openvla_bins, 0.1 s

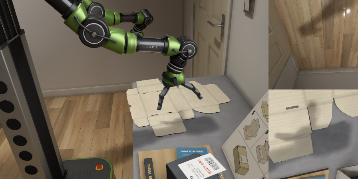R 187 53 1050, 28 85 44, 96 -29 -6, 126, tips 0 -86 139, 12 86 139, -12 86 139. L 33 -249 1653, 15 82 55, -97 1 25, 126, tips 0 87 138, 12 -86 139, -12 -86 139. Base. Camera 1423, -9 -88 -47

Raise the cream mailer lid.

137 128 125 124 127 115 255 128 129 128 128 126 129 128 126 129 134 133 117 135 141 131 255 128 126 129 128 130 129 128 130 129 128 128 128
